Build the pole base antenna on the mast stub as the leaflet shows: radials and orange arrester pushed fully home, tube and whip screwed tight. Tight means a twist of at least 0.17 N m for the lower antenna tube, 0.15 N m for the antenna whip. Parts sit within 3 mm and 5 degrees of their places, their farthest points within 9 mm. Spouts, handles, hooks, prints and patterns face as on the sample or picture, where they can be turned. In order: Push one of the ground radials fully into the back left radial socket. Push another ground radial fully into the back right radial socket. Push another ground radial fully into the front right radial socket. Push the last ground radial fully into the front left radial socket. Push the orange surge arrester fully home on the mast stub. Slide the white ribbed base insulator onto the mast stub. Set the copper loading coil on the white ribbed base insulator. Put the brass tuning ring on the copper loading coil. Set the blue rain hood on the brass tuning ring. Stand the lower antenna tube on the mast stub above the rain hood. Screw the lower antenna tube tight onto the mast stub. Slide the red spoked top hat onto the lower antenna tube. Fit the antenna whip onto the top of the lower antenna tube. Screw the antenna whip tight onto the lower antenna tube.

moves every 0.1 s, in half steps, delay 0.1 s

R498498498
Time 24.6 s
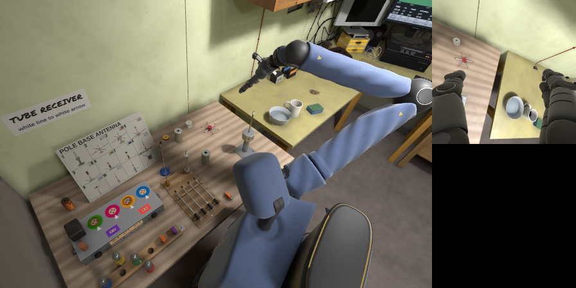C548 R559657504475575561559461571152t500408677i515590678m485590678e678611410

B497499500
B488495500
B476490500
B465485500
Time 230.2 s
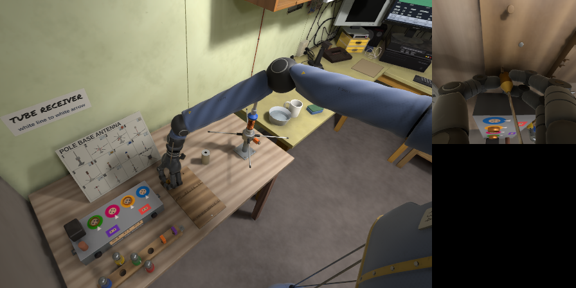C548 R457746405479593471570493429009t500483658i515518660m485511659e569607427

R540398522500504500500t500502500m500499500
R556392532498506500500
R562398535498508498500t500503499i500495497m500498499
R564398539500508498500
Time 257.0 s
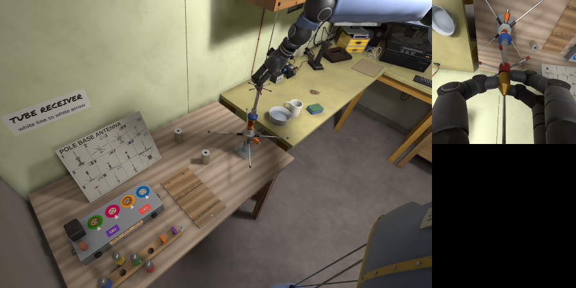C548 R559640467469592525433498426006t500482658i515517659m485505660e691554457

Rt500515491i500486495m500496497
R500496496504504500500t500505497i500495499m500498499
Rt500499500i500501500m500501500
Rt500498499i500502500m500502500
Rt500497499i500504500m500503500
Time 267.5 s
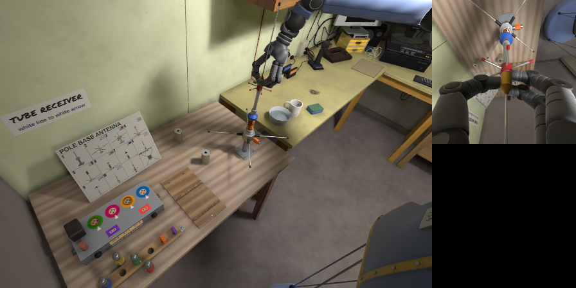C548 R558639466465591477554499416008t500485657i515521660m485510660e696558456

R506500498502452502500
hold
hold
R508500498500478502500
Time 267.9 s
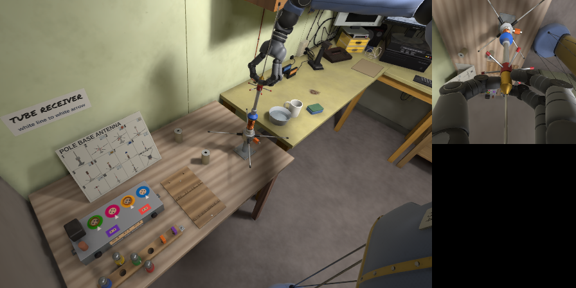C548 R558639465472591469574500433007t500485657i515520660m485510660e688554457

R506498498500460502500
R502498496500454500500e440470501
R502498496500456500500
R502498498500472502500t500514493i500481490
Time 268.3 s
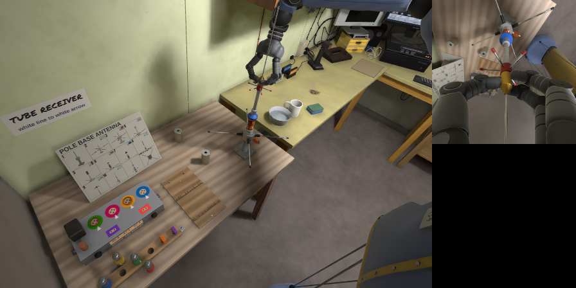C548 R558639465482591463589500455007t500485657i515520660m485510660e679549457

R504498498
R506498498500496502500
hold
hold
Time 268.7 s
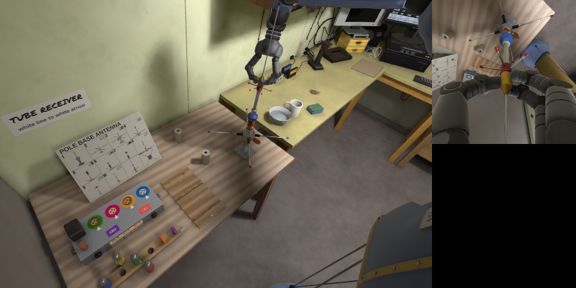C548 R558639465485591461593500463007t500485657i515520660m485510660e675547457

R500496496500500500500
hold
hold
hold
R500496496500500500500
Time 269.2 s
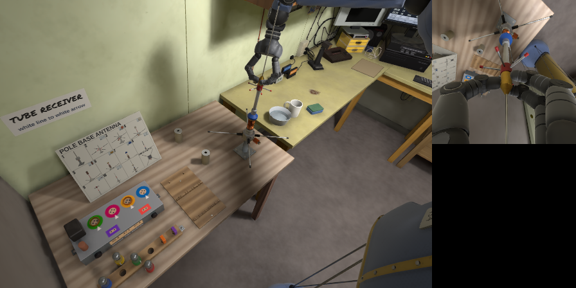C548 R558639465485591462593499463007t500485657i515520660m485510660e674546457

hold
hold
hold
Rt500513494
R502498496500500504500t500506498i500490496m500495497
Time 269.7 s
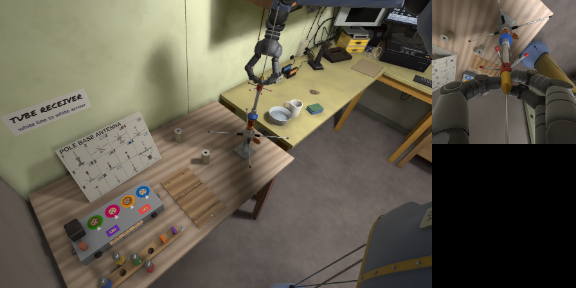C548 R558639465486591462593499463007t500485657i515520660m485510660e673546457

R504498498498502504500t500499500i500499500m500501500
Rt500498500i500502500m500502500
Rt500497499i500503500m500503499
R502498498500500502500t500497500i500505500m500504499
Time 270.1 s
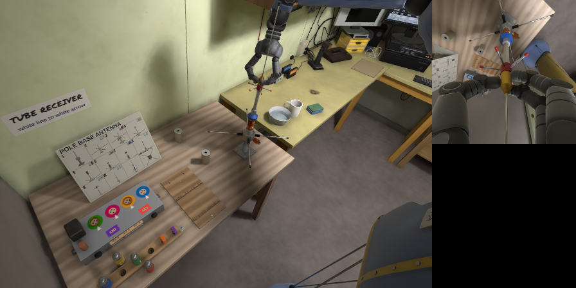C548 R558639465484591461593500462010t500483657i515521660m485512661e675547457

Rt500491502i500509500m500514499
R506496498t500485502i500513501m500517498
R508492498500498500500t500487502i500508500m500519499
R508484500502500500500i500502499m500509500
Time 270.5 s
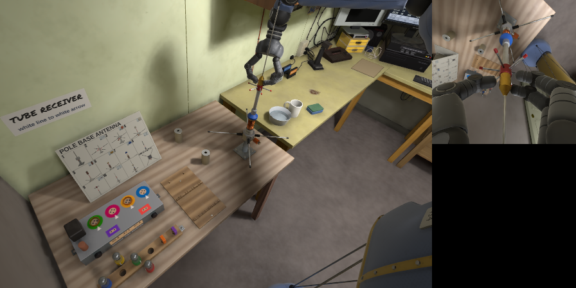C548 R559639465483591461593501462035t500472659i515532661m485526659e676547457

R506476502502508498500t500497500m500503501
R514472514504518498500m500499501
R522474526506526498500t500500499
R538484536504534498500
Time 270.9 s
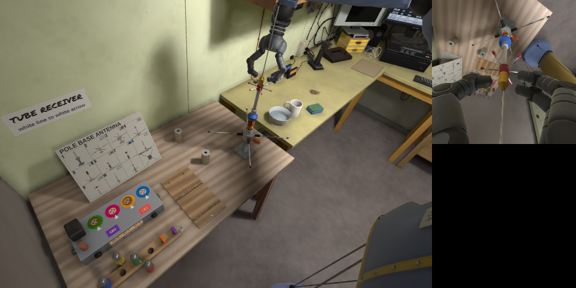C548 R561635468481592465589501454043t500467659i515532660m485532660e679547457

R546500538502538498500
R538520528500530500500
R522536512500516502500e530528500
R514550502498510502500e522524500
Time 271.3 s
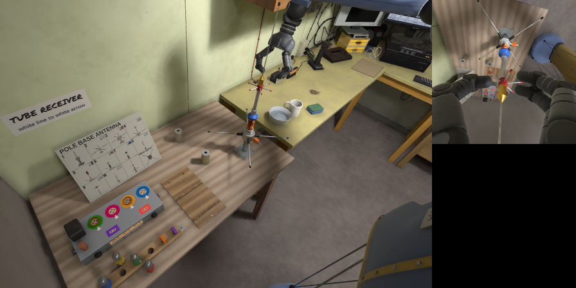C548 R569637476474592471576501435042t500467658i515532660m485532660e691553456

R510552500498510502500e520532502
R504540496498508502500e516528502
R496524492
R496508492500502502500
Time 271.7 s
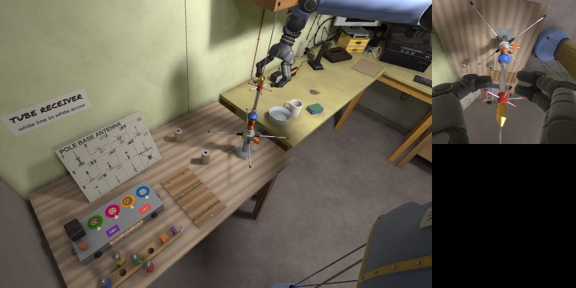C548 R570647477471591471572500430042t500467658i515532660m485532660e696558456

hold
hold
hold
R498496498
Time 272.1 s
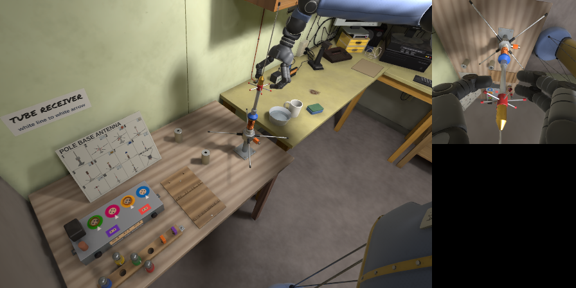C548 R570648476471591471571501430042t500467658i515532660m485532660e696559456

R496498502
R496498504
R496496506
R496494506
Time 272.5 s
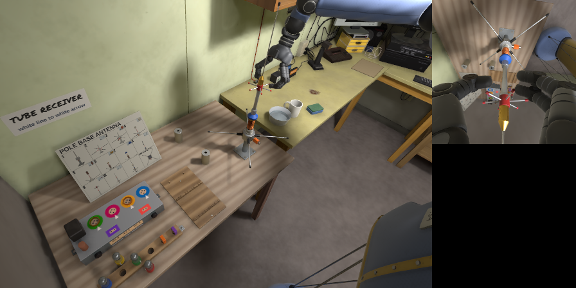C548 R569648477471591471571501430042t500467658i515532660m485532660e695559457

R494496506
R494496506
R494496506m500495498
hold
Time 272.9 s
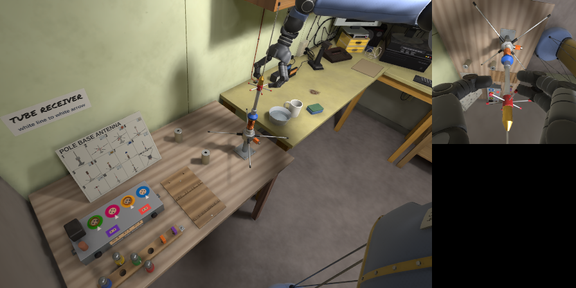C548 R568648479470591471571501430044t500467658i515532660m485536661e693558457

Rm500494498
Rm500494498
Rm500493498
R498494500m500493498
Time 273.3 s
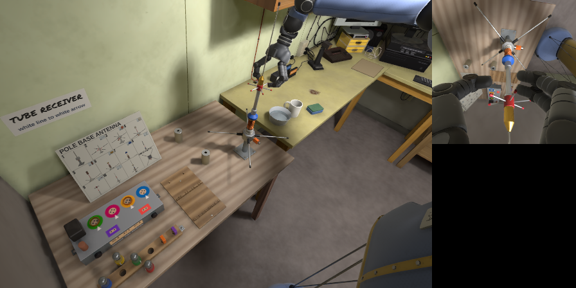C548 R568648480470591471571501430044t500467658i515532660m485534661e693558457

R492494506m500493498
R492496506
R494496502
hold
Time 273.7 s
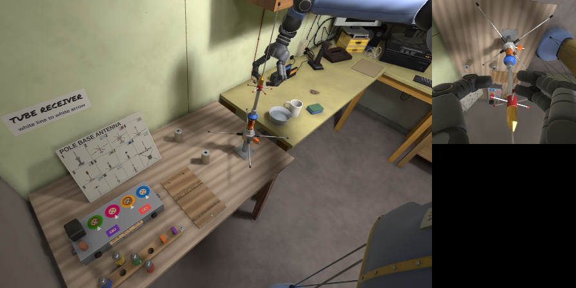C548 R567648481470591471571501430042t500467658i515532660m485530660e691558457

hold
Rm500498499
Rm500500499
R502496496m500501500
R504480494500502500500m500502500
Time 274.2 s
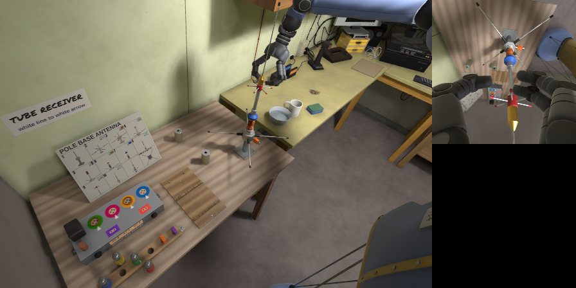C548 R567648481470591471571501430040t500467658i515532660m485528659e691558457

R508464490500506500500m500503501
R528460476502522498500
R550468458502540496500m500502501
R552488442502552498500
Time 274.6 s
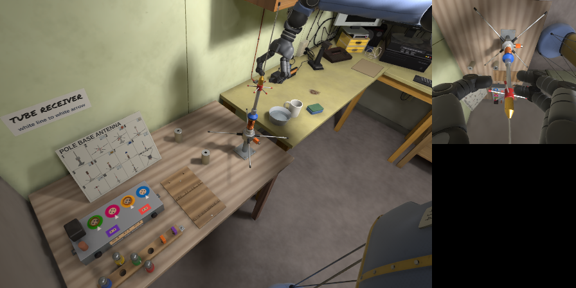C548 R571642478468592476562500421042t500467658i515532660m485530659e697558456

R541510432500556500500e590550477
R517522432500550502500
R494522442498540504500
R482516462498526502500
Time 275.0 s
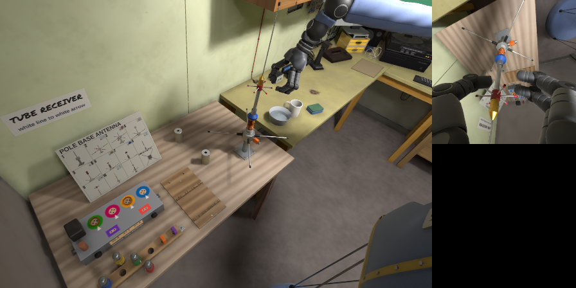C548 R578645465461592490528502404042t500467658i515532660m485531660e716568451

R480508480498514502500
R486502490
hold
hold
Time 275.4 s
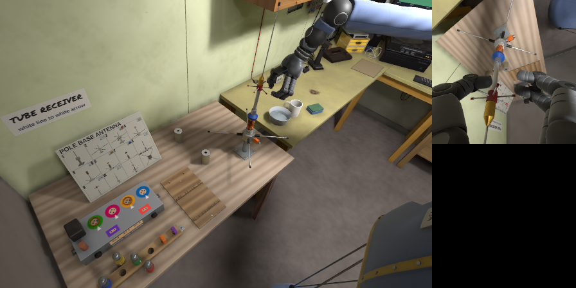C548 R574647462459591493518501402042t500467658i515532660m485531660e716570451

hold
hold
R498496492
R498496488
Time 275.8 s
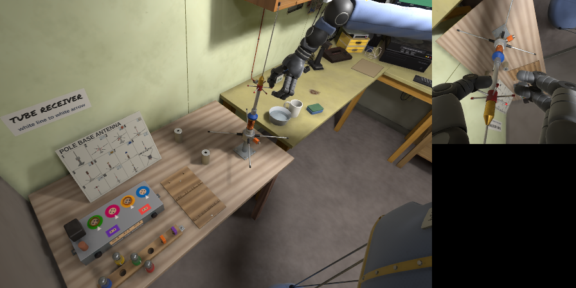C548 R574647462459591493518500402042t500467658i515532660m485531660e716570451

R500496486
R500496486
hold
hold
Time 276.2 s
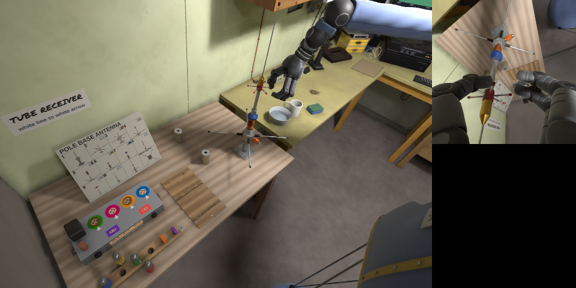C548 R574647460459591493518501402042t500467658i515532660m485531660e716570451

hold
R500496492
R500496486
R500496484
R500498486t500501500
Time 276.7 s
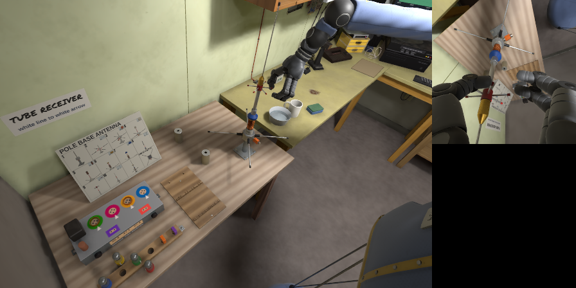C548 R574647459459591493518500402043t500466659i515532660m485531660e716570451

R500498490
Rt500502500
hold
hold
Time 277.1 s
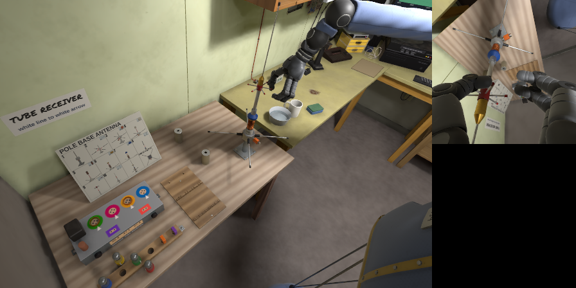C548 R574647457459591493518500402042t500467659i515532660m485531660e716570451

hold
R506492500
R512484502
R512466502
R506452506500496498500
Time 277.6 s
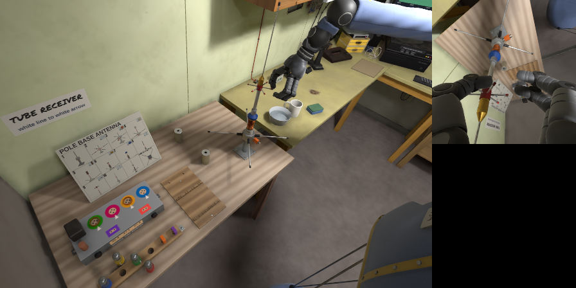C548 R576645458459591493518500402041t500468659i515532660m485531660e718570451

R492446542502472494500t500499500e464458510
R471444576502446492500
R449464562502428494500
R436492523502422498500
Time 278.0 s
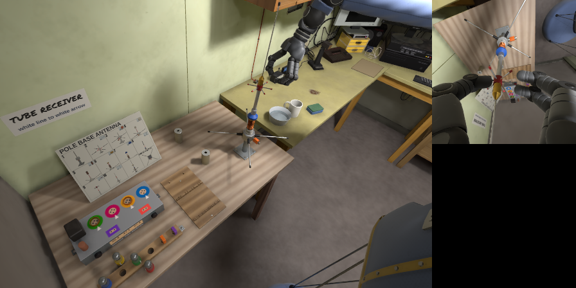C548 R572634469465592483545500410042t500467659i515532660m485531660e709562453

R438508489500432502500e394452517
R454514468498450504500
R474518466498470504500
R488522480498490504500
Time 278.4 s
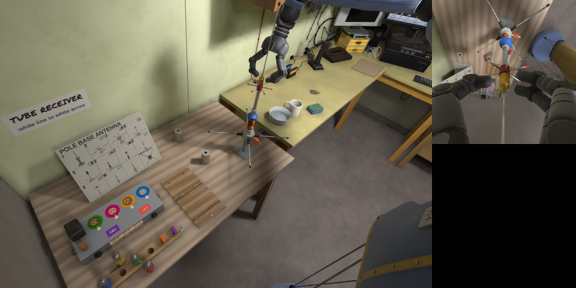C548 R560637467475591468580501440042t500467659i515532660m485531660e687551457

R496514490498500502500
R498504496
hold
hold
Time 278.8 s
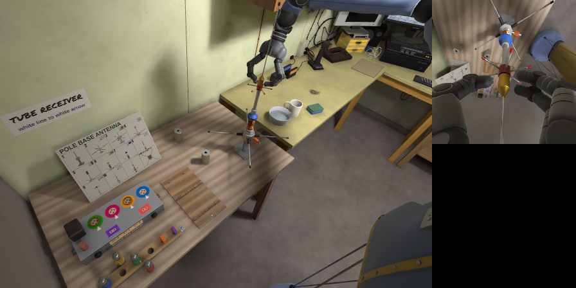C548 R559639466475591466581501441042t500467659i515532660m485531660e685552457

Rt500504500i500497500m500497500
Rt500506500i500495500m500495500
hold
Rt500504500i500495500m500495500
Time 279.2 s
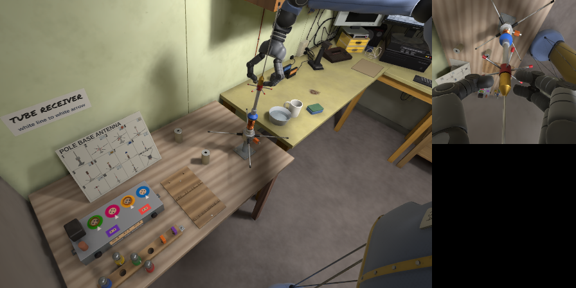C548 R559639465475591467581501441037t500470659i515530660m485529660e685552457

Ri500495500m500496500
R500498496t500502500i500495500m500496500
Rt500503499i500495500m500496500
Rt500503499i500495500m500496500
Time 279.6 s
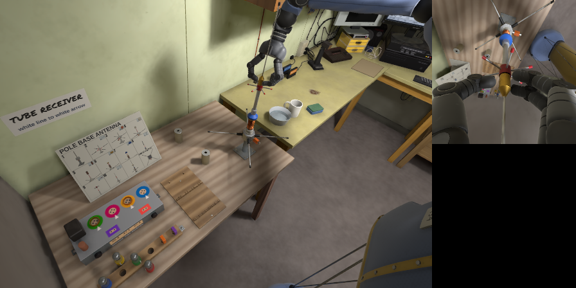C548 R559640465475591467581501441026t500474659i515523660m485523660e685552457

Rt500504500i500495500m500496500
Ri500495500m500496500
Rt500504500i500495500m500496500
Rt500504500i500495500m500496500
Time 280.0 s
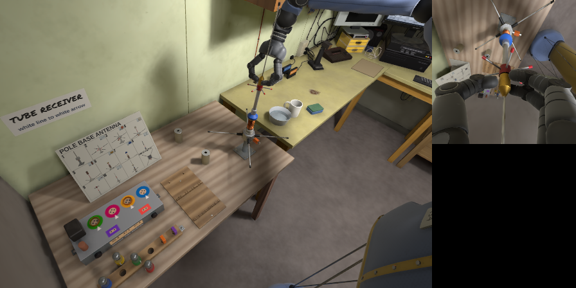C548 R559639465475591467581501441017t500478659i515517660m485518660e685552457

Rt500504500i500500501m500496500
Rt500499500i500501500m500495501
Rt500505497i500495497m500496498
Rt500511493i500489494m500492495
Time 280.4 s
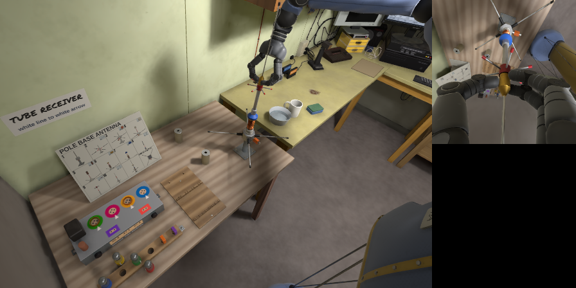C548 R559639465475591467581501441014t500480659i515517660m485515661e685552457

R500498496500502500500t500517490i500484492m500488492
R500496498500522502500
R500496498500544502500t500516491i500483492m500488493
R502496496500556502500
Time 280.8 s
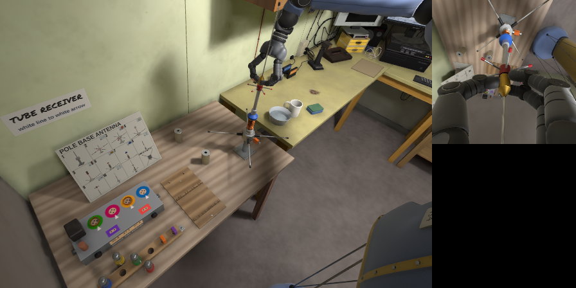C548 R559640466471591470573500432010t500482658i515517660m485514659e687554457

R500496498500558502500e554524492
R498496498500558502500
R498494498500558502500
R498494498500558502500
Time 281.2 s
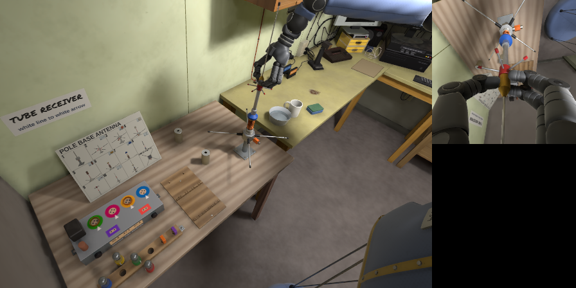C548 R559640466462591484538500408010t500483658i515516660m485514659e697559456

R498494498502556504500
R496494498502536504500
R496494500500514502500
hold
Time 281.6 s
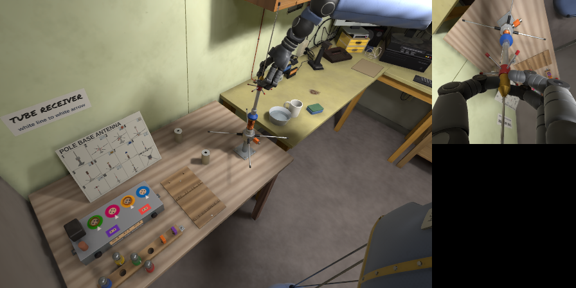C548 R559640466459591498507501400010t500483658i515516660m485514659e702562455

hold
R498494498502522502500
R498494498502544502500e508500498
R498494498500550502500
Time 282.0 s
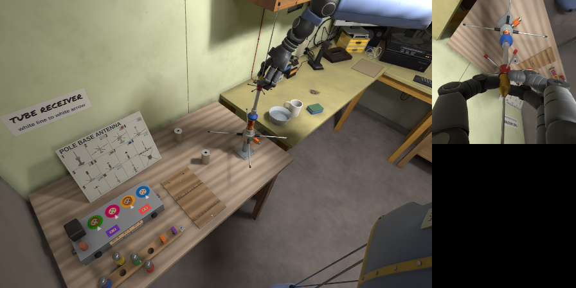C548 R559640466459591500501501400010t500483658i515516660m485514659e702562455

R498494498502548502500
R498494498502530502500
hold
hold
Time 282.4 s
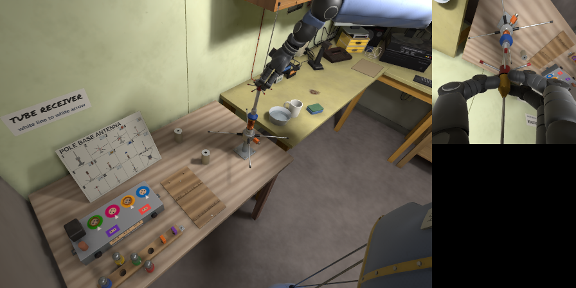C548 R560640466461591513470501405010t500483658i515516659m485514659e700560455

R502496496500500500500
hold
hold
hold
